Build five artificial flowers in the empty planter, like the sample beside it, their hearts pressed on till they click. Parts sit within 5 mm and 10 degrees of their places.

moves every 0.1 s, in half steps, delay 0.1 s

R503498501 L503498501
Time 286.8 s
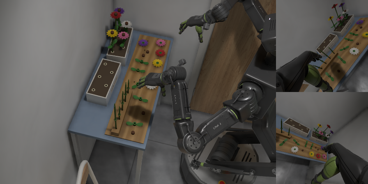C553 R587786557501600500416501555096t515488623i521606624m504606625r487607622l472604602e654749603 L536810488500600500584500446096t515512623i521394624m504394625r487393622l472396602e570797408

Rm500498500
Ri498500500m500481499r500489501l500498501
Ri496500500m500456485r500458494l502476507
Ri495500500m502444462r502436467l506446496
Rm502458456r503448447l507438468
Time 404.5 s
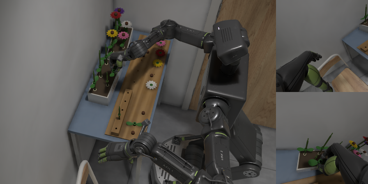C553 R488821527481597482431501572005t515532624i516559626m507545564r490542558l479541552e560794576 L494797391500600500597500474096t515512623i521394624m504394625r487393622l472396602e581764346

R501500502500502500500
R503498501
hold
hold
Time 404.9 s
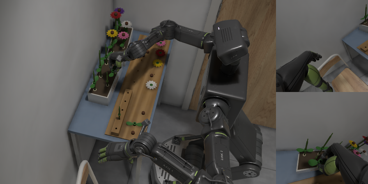C553 R487821527481597482432500573005t515532624i516559626m507545564r490542558l479541552e560794576 L494797391500600500597500474096t515512623i521394624m504394625r487393622l472396602e581764346

hold
R490502506499500503500
R478506510502500503500
R473508513502500503500
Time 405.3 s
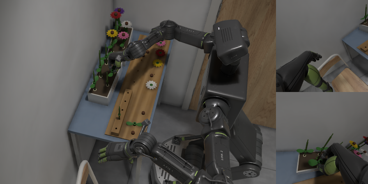C553 R486822528480596482432500573005t515532624i516559626m507545564r490542558l479541552e560794576 L494797391500600500597500474096t515512623i521394624m504394625r487393622l472396602e581764346

R471508511502500503500
R478512510
R487516506501500502500
R495518503
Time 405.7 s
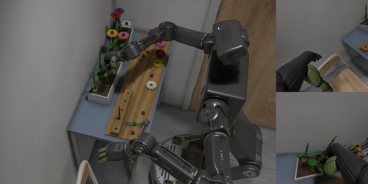C553 R480824530479596484432498573005t515532624i516559626m507545564r490542558l479541552e559795574 L494797391500600500597500474096t515512623i521394624m504394625r487393622l472396602e581764346

R499520503
R503520501
R504520502
R503514501
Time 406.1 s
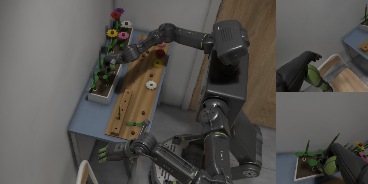C553 R479829530479596484432497573005t515532624i516559626m507545564r490542558l479541552e559797574 L494797391500600500597500474096t515512623i521394624m504394625r487393622l472396602e581764346

R501508502
R503506501
R504506502500500500500
hold
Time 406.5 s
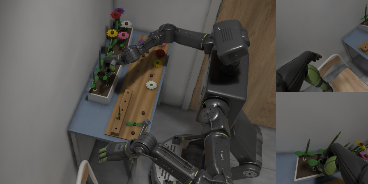C553 R479830530478596484432497573005t516532624i516559626m507545564r490542558l479541552e560798574 L495797390500600500597500474096t515512623i521394624m504394625r487393622l472396602e581764346

Rt501507498r499501500
R503502501
R503496501
R503492501
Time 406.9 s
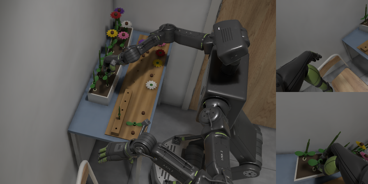C553 R479830530478596484432497573005t516532624i516559626m507545564r490542558l479541552e560798574 L494797391500600500597500474096t515512623i521394624m504394625r487393622l472396602e581765346

R502492503
R502492503e499490503
R502498503
R504504502
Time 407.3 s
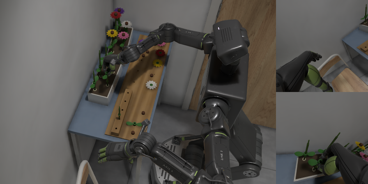C553 R479829530478596484432497573005t516532624i516559626m507545564r490542558l479541552e560797574 L494797391500600500597500474096t515512623i521394624m504394625r487393622l472396602e581764346

R504508502
R501506502
R501504502
hold
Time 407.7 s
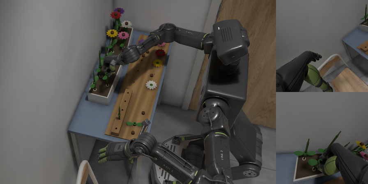C553 R479831530478596484432497573005t516532624i516559626m507545564r490542558l479541552e560797574 L494797391500600500597500474096t515512623i521394624m504394625r487393622l472396602e581764346

R503498501
hold
R503500501
R503512501500498500500
R503526501
R503536501500496500500
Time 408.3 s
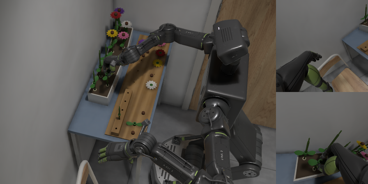C553 R479832530478596484431497573005t516532624i516559626m507545564r490542558l479541552e560798574 L494797391500600500597500474096t515512623i521394624m504394625r487393622l472396602e581764346

R503540501t500507499i502491497
R503536501500496500500
R503526501
R503516501
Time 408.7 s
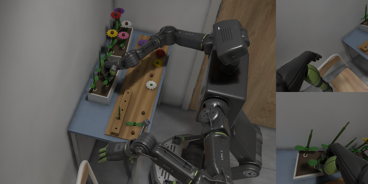C553 R479841530479596483429497571005t516531625i516559626m507545564r490542558l479541552e562802574 L494797391500600500597500474096t515512623i521394624m504394625r487393622l472396602e581764346

R503508501t500506498i500494498
Rt500502499i500498499
Rt500499500i500501500
Rt500497500i500503500
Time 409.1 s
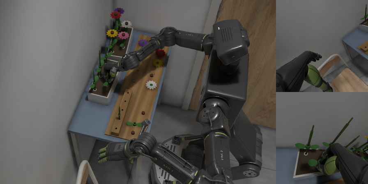C553 R479843530479596483429497571006t516531625i516559625m507545564r490542558l479541552e562804574 L494797391500600500597500474096t515512623i521394624m504394625r487393622l472396602e581764346

Rt500495500i500505500
Rt500493500i500509500m500501503r500498503l500499503
Rt499496500i499507500m500499507r500498504
Rt500499500m499499505r501497504
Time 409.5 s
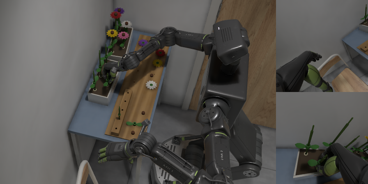C553 R479843530479596483429497571014t516526625i516564625m507545565r490542558l479541553e562804574 L494797391500600500597500474096t515512623i521394624m504394625r487393622l472396602e581764346

Rm499499505r501498503l500500502
Rt500501500m500499504r500500502
Rr500500502l500500502
Rm500500502r500501503l501499503
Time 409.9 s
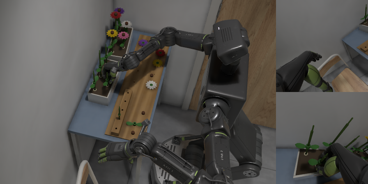C553 R479843530479596483429497570016t515525625i515569626m506543572r490539563l478540556e562804574 L494797391500600500597500474096t515512623i521394624m504394625r487393622l472396602e581764346

Rr500500502
Rm500501501l500499502
Rr500501501l500500501
R503494501m500500501
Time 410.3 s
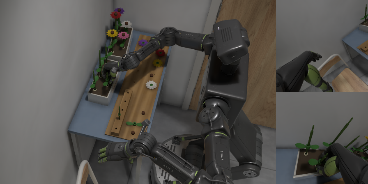C553 R479843530479596483429497570016t515525625i515569626m506544574r490539565l479539559e562804574 L494797391500600500597500474096t515512623i521394624m504394625r487393622l472396602e581764346

R505480504
R510464508t500502500i500498500e501480513
R520454513t500510498i501491498m500500499r500500499l500500499e506476520
R532452513500498500500t500503500i500496500m499500500r499500500l500500501e511478524
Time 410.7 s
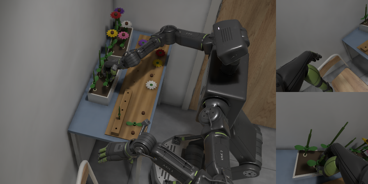C553 R480838531479596483429497570015t515526625i515568626m506543574r490540566l479539559e562802575 L494797390500600500597500474096t515512623i521394624m504394625r487393622l472396602e581764346

R550452501500492500500t500512497i501489497m500500498r500500499l500500499e518482529
R567456483501486497500t499498500i499502500m500500501r500500501l500500501e520488528
R560466450502478496500i499503501e500490504
R543480418502474496500m500500501e477492479
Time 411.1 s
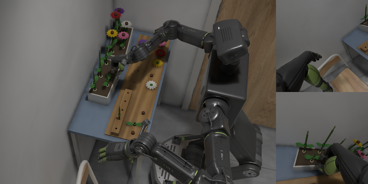C553 R492829529481596482424497565004t515533623i516561624m506543574r490540566l479539559e566798581 L494797391500600500597500474096t515512623i521394624m504394625r487393622l472396602e581764346

R524490400502472496500t500497501
R512496395502470496500
R507500399502470496500
R506502406502474496500
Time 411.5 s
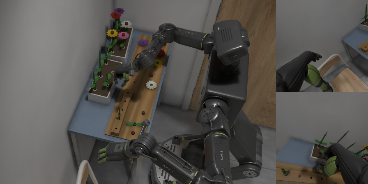C553 R496827507487597481412498547011t514529624i515565626m506543574r490540567l478539560e559797574 L494797390500600500597500474096t515512623i521394624m504394625r487393622l472396602e581765346

R507502417502478496500e468496447
R508502431502480499500e475492457
R507500448502484499500
R509500461500488500500
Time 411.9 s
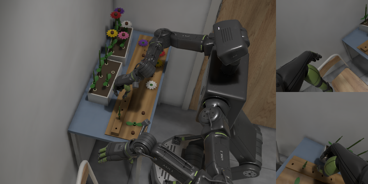C553 R497828490493598481405499532011t515529624i515565626m506543574r490540567l478539560e552796563 L494797390500600500597500474096t515512623i521394624m504394625r487393622l472396602e581764346

R508498471500492500500
R507500481
R505498490500498500500
R504498495500498500500
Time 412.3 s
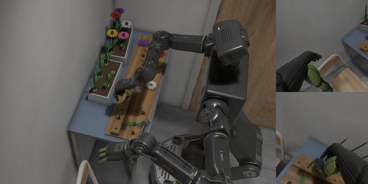C553 R498829484494598481404499528011t515529624i515565626m506543574r490540567l478539560e550797558 L494797391500600500597500474096t515512623i521394624m504394625r487393622l472396602e581765346

hold
hold
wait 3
R497510495
R491524487
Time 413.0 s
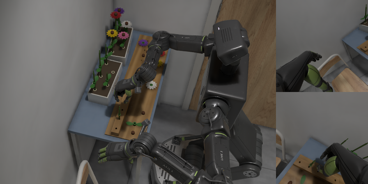C553 R498829484494598481404499527011t515529624i515565626m506543574r490540567l478539560e550797558 L494797391500600500597500474096t515512623i521394624m504394625r487393622l472396602e581765346

R493534485
R496536490
R498534494
R501530494t501506500i501494500
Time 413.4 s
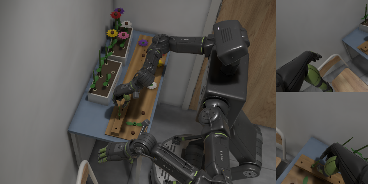C553 R497835481494598482404500527011t515529624i515565626m506543574r490540567l478539560e550800555 L494797390500600500597500474096t515512623i521394624m504394625r487393622l472396602e581765346

R501520497
R502510499i501493500
R502504499t500505500i501494500
R503500501t500504500i501494500
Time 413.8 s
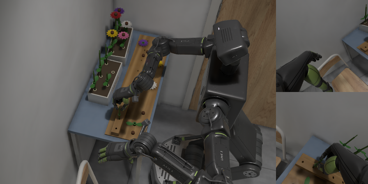C553 R496840480494598482404499527002t515534624i516559626m506543574r490540567l478539560e551803554 L494797391500600500597500474096t515512623i521394624m504394625r487393622l472396602e581765346

Rt500504500i501494500
Rt500502499i500496499r500500499
Rt500506498i501493497m500500498r500500498l501500498
Rt500509497i501490496m500500497r500500497l501500497
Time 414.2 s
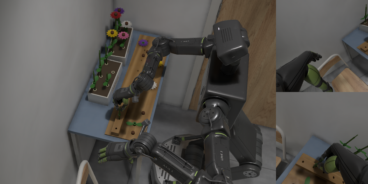C553 R496841480494598481404499527000t515536625i516556627m506543574r490540566l478539560e551803554 L494797390500600500597500474096t515512623i521394624m504394625r487393622l472396602e581765346

Rt501512496i501494497m500500497r500500497
Rt501511497i500496498m500500497r500500497l501500497
R503496501i501496498m500500497r500500497
R503480501i501496498m500500497r500500497l500500498
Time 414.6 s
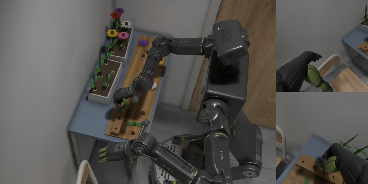C553 R496841480494598481404499527000t515534625i517552626m506543571r490540563l479539557e551803554 L494797390500600500597500474096t515512623i521394624m504394625r487393622l472396602e581765346

R503462501t502511497i501496498m500500497r500500497l500500498e491472501
R504450507e490466504
R505444518i501496498m500500497r500500497l500501498
R510448546499500498500
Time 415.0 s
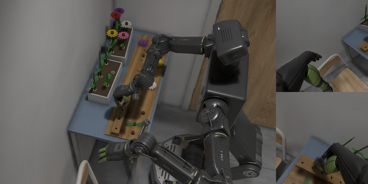C553 R497833481494598482404499527000t515534625i517552626m506543567r491540559l479539554e550797555 L494797390500600500597500474096t515512623i521394624m504394625r487393622l472396602e581764346

R514454574i500496498m500500497r499501498l500501498
R514460593
R513464598t502508497i500498498m500501499r499502499l500501499
R509468599t501507498i500500499m500501501r500502500l500501500e543480575
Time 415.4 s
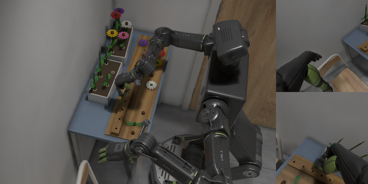C553 R499824494495598481404500527000t515534625i517552626m506544564r490541557l479541552e554795566 L494797391500600500597500474096t515512623i521394624m504394625r487393622l472396602e581764346

R507472600i500500499m500501502r500501501l500500501
R502478600t501508498i500500499m500500502r500500502l500499502
R499482603i500499499m500500502
R492486602
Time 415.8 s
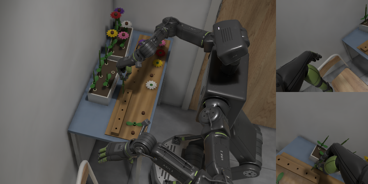C553 R499819515494598481404500527000t516534625i516552626m506545566r490542558l478541553e564792582 L494797391500600500597500474096t515512623i521394624m504394625r487393622l472396602e581764346

R485490602502500499500
R479496597t500509498i500499499
R473502588i500498499l501500500e533492526
R469506574t501509497i501498498
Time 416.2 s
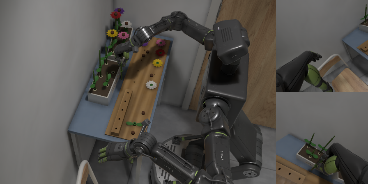C553 R496817537495598482404500527000t516534625i516553626m506544567r490542559l478540554e575791592 L494797391500600500597500474096t515512623i521394624m504394625r487393622l472396602e581764346

R469506560500500500500t501510497m500500499
R475508542t501510497i501495497r500500499l500501499
R479508530t500507498i501492497m500500498r500501499
R484506520r500501498
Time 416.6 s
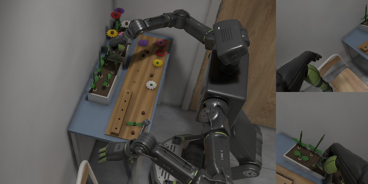C553 R489819550495598481404500527000t516538624i516556626m506545566r490542559l478541553e578790594 L494797391500600500597500474096t515512623i521394624m504394625r487393622l472396602e581764346

R490502514m500500498l500500499
R495500508
R499500506i501491497
Rt500507498m500500499r500500499l500501499
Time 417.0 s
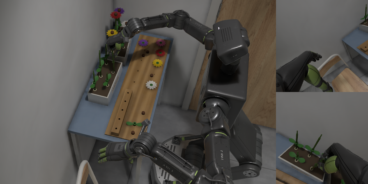C553 R486820553495598481404500527000t516537624i516556626m506545564r490543557l478541552e577790593 L494797391500600500597500474096t515512623i521394624m504394625r487393622l472396602e581764346

hold
hold
hold
hold
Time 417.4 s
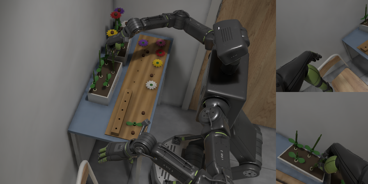C553 R486820553495598482404500527000t516537624i516555626m506545563r490542556l478542551e577791593 L494797391500600500597500474096t515512623i521394624m504394625r487393622l472396602e581764346

R496506505
R491514508
R494516506
R499510503
R503508501
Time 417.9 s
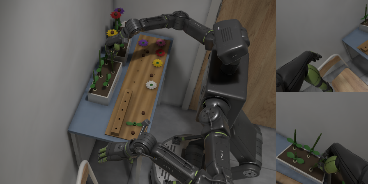C553 R484822554495598482404500527000t516537624i516555626m506545563r490542556l478542551e577792593 L494797391500600500597500474096t515512623i521394624m504394625r487393622l472396602e581764346

R503508501
R504508502
R504506502
R503504501
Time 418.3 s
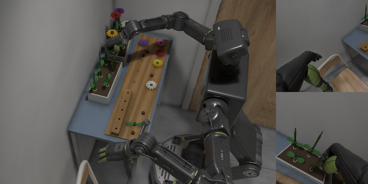C553 R485825554495598482404500527000t516537624i516555626m506545563r490542556l478542551e577793593 L494797391500600500597500474096t515512623i521394624m504394625r487393622l472396602e581764346

R501500502
hold
hold
R506512498499500503500
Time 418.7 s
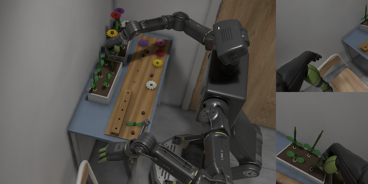C553 R485825554495598482404500527000t516537624i516555626m506545563r490542556l478542551e577793593 L494797391500600500597500474096t515512623i521394624m504394625r487393622l472396602e581764346

R510528496502500506500
R512536497502500506500
R509530499502500506500
R507522500
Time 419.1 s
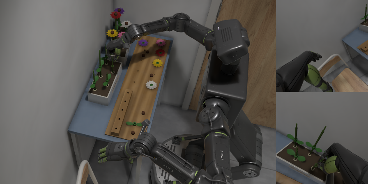C553 R486830554492598482404497527000t516537624i516555626m506545563r490542556l478542551e579796593 L494797391500600500597500474096t515512623i521394624m504394625r487393622l472396602e581764346

R503512501t499506498i501493498
R503506501t500502499i500498499
Rt500499500i500501500
Rt501497500i500503500
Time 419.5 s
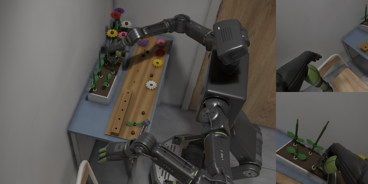C553 R486834554490598483404495527000t515537624i516556626m506545563r490542556l478542551e580798594 L494797391500600500597500474096t515512623i521394624m504394625r487393622l472396602e581764346

Rt500495500i499505500
R501498502t500492500i499509499m500500502r500499502l501498502
Rt499495500i499507499m500499507r500498506l500499503
Ri500504500r500500505l500499504
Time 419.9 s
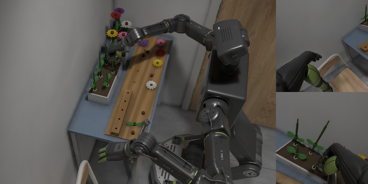C553 R486834554491598483404496527006t516532624i515561625m506545564r490542557l478542552e580798593 L494797391500600500597500474096t515512623i521394624m504394625r487393622l472396602e581764346

Rm500500503r500499503l500499503
Rm500500502r500500502l501498504
Rm500500502r500500502
Rr500500502l501499503
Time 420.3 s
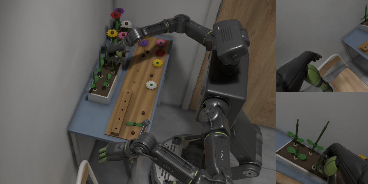C553 R486834554491598483404495527010t515529624i515565626m507544569r490541562l478540556e580798593 L494797391500600500597500474096t515512623i521394624m504394625r487393622l472396602e581764346

Rm500500502r500500502
Rm500500502r500500502
Rm500500502r500500502
Rm500500502
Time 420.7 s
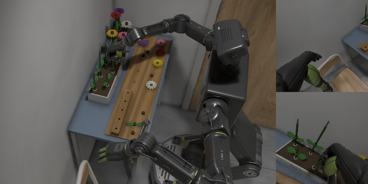C553 R486834554491598483404495527010t515529624i516565626m507543572r490541565l479539559e580798593 L494797391500600500597500474096t515512623i521394624m504394625r487393622l472396602e581764346

R504496502t500495500i499504500r500499501
R505480504
R505462508e500476507
R506448510i500502500
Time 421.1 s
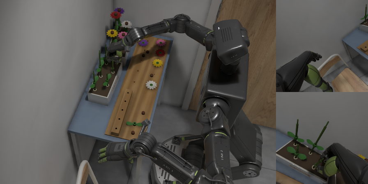C553 R486832554491598483404495527015t515526624i515568626m507543574r490540566l479539559e580797594 L494797391500600500597500474096t515512623i521394624m504394625r487393622l472396602e581764346

R510446505500498500500
R517458478500492500500
R524478449499486498500
R526496436498476497500
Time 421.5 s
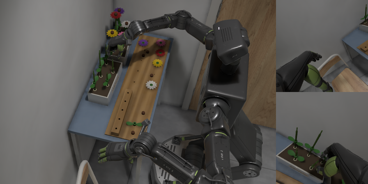C553 R488823553491598483403495525017t515524624i515569626m507543574r490540566l479539559e580792595 L494797391500600500597500474096t515512623i521394624m504394625r487393622l472396602e581764346

R523508436498468497500
R522518438496464498500
R523522440496462498500
R523524440496462498500
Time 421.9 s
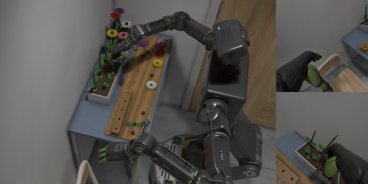C553 R493824539497598480400498503017t515524624i515569626m507543574r490540566l479539559e579794594 L494797390500600500597500474096t515512623i521394624m504394625r487393622l472396602e581764346

R521524439496464498500
R521526439498464497500
R521528439498462497500
R520528442496464498500
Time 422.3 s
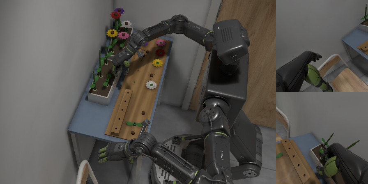C553 R497830526505598478403499476017t515524624i515569626m507543574r490540566l479539559e576797591 L494797391500600500597500474096t515512623i521394624m504394625r487393622l472396602e581764346

R520530442496464498500e479512478
R520532442496464498500
R518530443496464498500
R520532442496464498500
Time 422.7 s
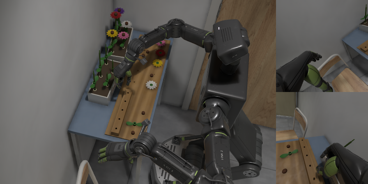C553 R501836513512597479413500451017t515524624i515569626m507543574r490540566l479539559e572800586 L494797391500600500597500474096t515512623i521394624m504394625r487393622l472396602e581764346

R520532442498464497500
R520534442498464497500
R518534443496462498500
R519536445496462498500
